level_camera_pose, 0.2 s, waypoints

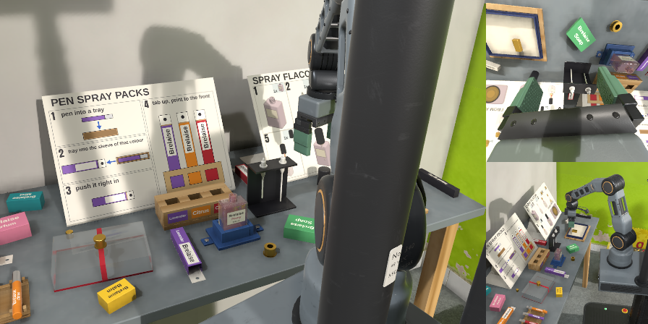R 166 376 863, 0 100 1, -76 1 -65, 94. Base. Camera 586, 1 44 90, 100 -1 0
R542594466500600501424501435094 B500500500

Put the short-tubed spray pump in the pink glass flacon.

R521599477500600501412500453054 B501500500
